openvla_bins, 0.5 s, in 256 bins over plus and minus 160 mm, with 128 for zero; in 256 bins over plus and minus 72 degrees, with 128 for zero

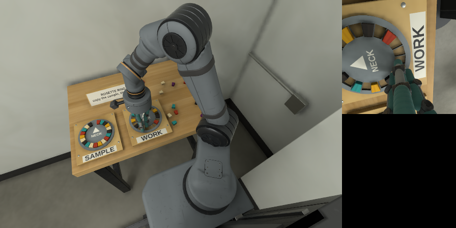R -126 54 741, -1 65 76, 83 43 -35, 17. Base. Head -22 56. Camera 681, 0 -56 -83

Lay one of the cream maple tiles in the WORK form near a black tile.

128 131 129 138 129 128 22 128 128 128 128 128
